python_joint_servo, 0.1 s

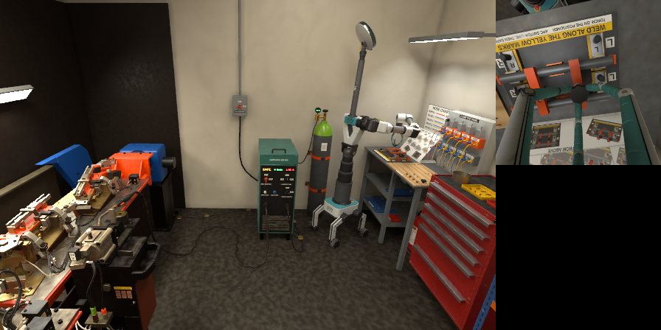R joints 80 28 -72 80 -103 100 -153, 588 -75 956, 0 0 -100, 93 37 0, 32, tips 0 -20 198, 20 12 199, -20 12 199. Torso joints 362. Base. Camera -2081 -1892 1830, 43 83 -36, 89 -46 0
arm.servo_j([1.404, 0.497, -1.251, 1.392, -1.790, 1.753, -2.677])
arm.gripper.move(0.032)
arm.move_thumb(0.000, -0.020, 0.198)
arm.move_index(0.020, 0.012, 0.199)
arm.move_middle(-0.020, 0.012, 0.199)
torso.move(0.362)
base.move(0.000, 0.000, 0.000)

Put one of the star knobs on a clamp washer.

arm.servo_j([1.403, 0.497, -1.252, 1.393, -1.790, 1.752, -2.676])
arm.move_thumb(0.000, 0.011, 0.186)
arm.move_index(-0.025, -0.013, 0.174)
arm.move_middle(0.024, -0.014, 0.176)
